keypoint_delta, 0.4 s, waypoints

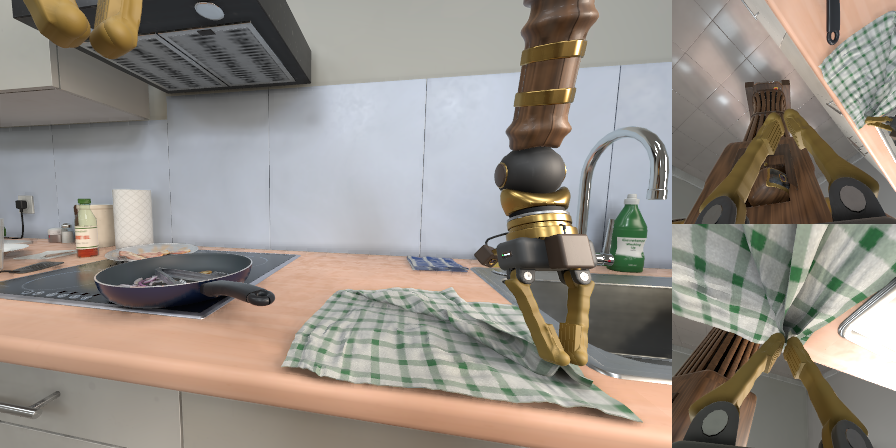R 247 161 279, 0 94 -34, 100 0 2, 2. L -136 -94 155, 2 99 13, 58 -12 80, 3. Camera 1098, 0 9 100, 100 -1 0

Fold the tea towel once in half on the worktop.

R502510498496500500505500500 L500499500503500504498501497
